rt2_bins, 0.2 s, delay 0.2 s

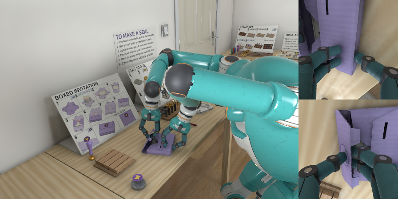R 494 -131 46, 11 -3 -99, -95 28 -12, 0, tips 0 -10 144, 12 4 145, -12 4 146. L 407 -65 30, 40 -11 -91, -88 25 -41, 22, tips 0 19 145, 12 -20 146, -12 -20 146. Base. Camera 503 808 607, -2 -93 -37, -100 5 -7

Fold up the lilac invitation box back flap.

0 126 129 133 130 133 128 255 128 128 128 128 128 128 128 128 128 128 128 128 128 128 128 241 128 128 128 128 128 128 128 128 128 128 128 128
